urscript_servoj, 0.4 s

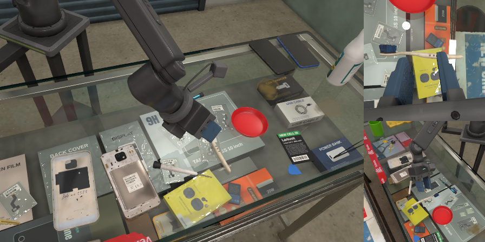R joints 25 45 73 48 48 63, 566 -185 65, 56 35 -75, 79 -52 34, 32. Camera 609 -551 537, -16 60 -79, 92 38 10
servoj([0.4316, 0.7837, 1.2654, 0.8345, 0.8460, 1.1067])
rq_move(168)

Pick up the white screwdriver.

servoj([0.5223, 0.8187, 1.2737, 1.0614, 0.7225, 1.3806])
